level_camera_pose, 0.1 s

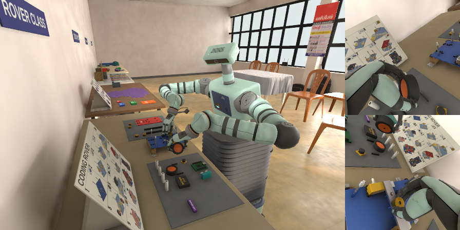R -29 482 972, 1 100 1, -64 1 -77, 18, tips 13 25 104, 20 55 105, 6 56 105. L 19 445 742, -5 94 34, 99 0 14, 50, tips 13 -8 105, 20 -71 105, 5 -71 105. Base. Camera 560, 0 35 94, 100 1 0
R493621493501600501436501423018t500500500i500500500m500500500 L505611435495594534599500514050t500500500i500500500m500500500 B500500500

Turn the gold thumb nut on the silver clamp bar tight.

R493620493501600500408501461003t500502500i500499499m500499499 L505611435495594534599500514035t501486498i499508500m500507499
